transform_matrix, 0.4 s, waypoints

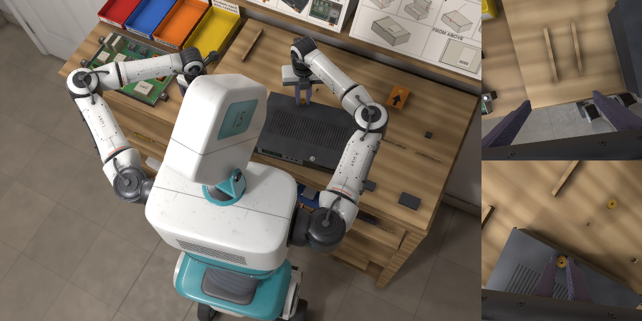R 561 -75 85, 0 0 -100, 29 -96 0, 20. L 444 224 106, 0 0 -100, -26 -97 0, 128. Base. Camera -311 -257 1448, 40 21 -89, 28 -95 -10
right matrix: 0.958 0.285 -0.003 0.561 0.285 -0.958 -0.004 -0.075 -0.004 0.003 -1.000 0.085; gripper: 0.020
left matrix: 0.965 -0.262 0.004 0.444 -0.262 -0.965 0.002 0.224 0.004 -0.003 -1.000 0.106; gripper: 0.128
base: 0.000 0.000 0.000

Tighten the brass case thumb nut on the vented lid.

right matrix: 0.958 0.286 -0.002 0.562 0.286 -0.958 -0.004 -0.075 -0.003 0.003 -1.000 0.085; gripper: 0.035
left matrix: 0.965 -0.262 0.004 0.444 -0.262 -0.965 0.002 0.224 0.003 -0.003 -1.000 0.106
